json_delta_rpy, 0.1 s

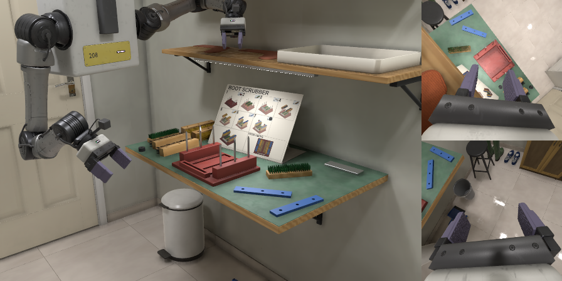R 436 -285 204, 72 26 -64, 35 -94 0, 94. L 364 380 485, 29 -53 -80, -87 -48 0, 50. Base. Camera 1334 -968 638, -60 74 -31, 78 62 -3

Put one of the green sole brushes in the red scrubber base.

{"base": {"forward": 23.4, "left": -6.8, "turn_left": 3.1}}
